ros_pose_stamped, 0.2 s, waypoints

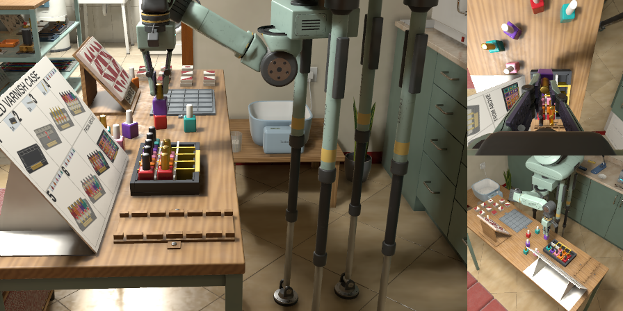R 611 285 172, -1 -1 -100, -98 20 1, 15. Base. Camera 737 1594 562, -21 -89 -40, -97 23 1
pose: {position: {x: 0.6109, y: 0.2853, z: 0.1724}, orientation: {x: 0.632, y: -0.775, z: 0.001, w: 0.006}}
gripper: {position: 0.0146}
base: {forward: 0.0000, left: 0.0000, turn_left: 0.000}

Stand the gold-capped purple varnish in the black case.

pose: {position: {x: 0.6075, y: 0.3376, z: 0.1734}, orientation: {x: 0.635, y: -0.773, z: -0.001, w: 0.003}}
gripper: {position: 0.0071}
